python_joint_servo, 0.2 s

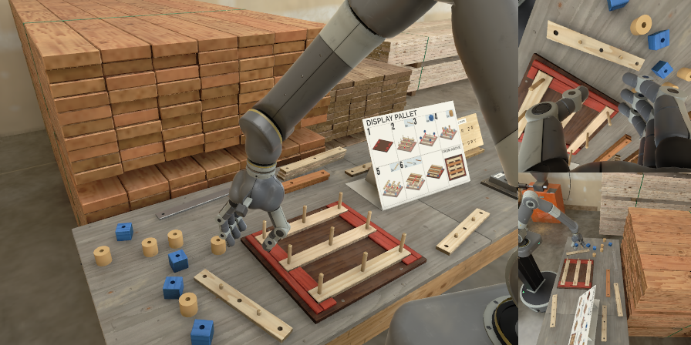R joints -18 29 16 112 -20 38 -23, 504 291 158, 8 9 -99, 59 80 12, 56, tips 0 -40 176, 30 38 178, 0 39 178, -30 38 178. Torso joints 855. Base. Camera -167 426 701, 85 -19 -48, -22 -98 0
arm.servo_j([-0.322, 0.512, 0.284, 1.960, -0.355, 0.670, -0.398])
arm.gripper.move(0.056)
arm.move_thumb(0.000, -0.040, 0.176)
arm.move_index(0.030, 0.038, 0.178)
arm.move_middle(0.000, 0.039, 0.178)
arm.move_ring(-0.030, 0.038, 0.178)
torso.move(0.855)
base.move(0.000, 0.000, 0.000)

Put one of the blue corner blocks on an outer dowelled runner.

arm.servo_j([-0.396, 0.601, 0.308, 1.804, -0.419, 0.785, -0.464])
arm.gripper.move(0.057)
arm.move_thumb(0.000, -0.041, 0.175)
